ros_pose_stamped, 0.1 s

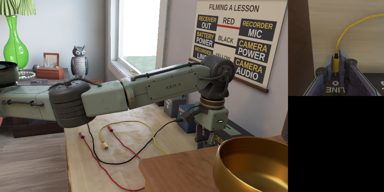R 720 -436 855, 2 0 -100, 17 99 0, 11. Base. Camera 245 -853 1241, 49 80 -35, 86 -51 5
pose: {position: {x: 0.7201, y: -0.4361, z: 0.8547}, orientation: {x: 0.085, y: 0.996, z: 0.000, w: 0.013}}
gripper: {position: 0.0115}
base: {forward: 0.0000, left: 0.0000, turn_left: 0.000}

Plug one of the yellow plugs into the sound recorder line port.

pose: {position: {x: 0.7257, y: -0.4370, z: 0.8547}, orientation: {x: 0.085, y: 0.996, z: -0.001, w: 0.012}}
gripper: {position: 0.0000}
base: {forward: 0.0002, left: 0.0000, turn_left: 0.000}
